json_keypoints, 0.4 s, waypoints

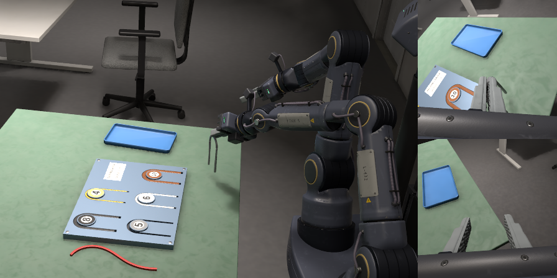R 207 -629 166, 67 -47 -58, -58 -82 0, 50. L 348 -392 154, 47 -66 -58, -87 -23 -44, 3. Camera 659 1161 989, -16 -86 -48, -99 14 8
{"right": {"points": [126.4, -572.6, 234.9, 227.0, -600.3, 166.0, 186.4, -657.8, 165.7]}, "left": {"points": [290.6, -312.2, 223.0, 337.8, -394.5, 148.6, 357.4, -389.2, 158.7]}}

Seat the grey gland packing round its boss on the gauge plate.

{"right": {"points": [126.9, -572.4, 235.0, 227.5, -600.2, 166.0, 186.8, -657.6, 165.8]}, "left": {"points": [366.8, -154.9, 224.3, 394.6, -245.9, 150.5, 412.8, -245.4, 159.5]}}
